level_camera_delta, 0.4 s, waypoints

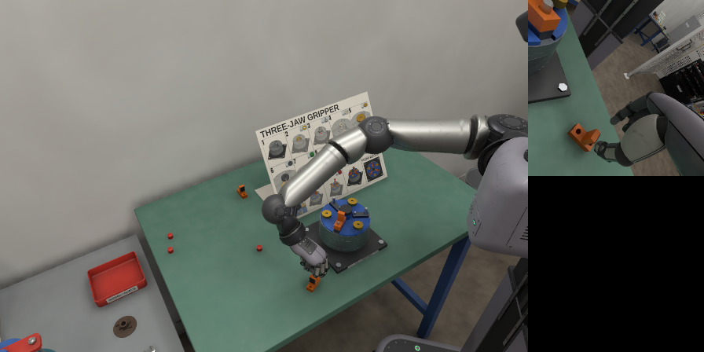R 82 799 579, 0 100 0, 83 0 -57, 18, tips 13 18 104, 12 60 105, 6 37 62, -8 34 55. Base. Camera 1721, -3 64 77, 100 5 0

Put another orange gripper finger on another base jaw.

R499532503t500500500i500500500m500499500r500500499 B500500500
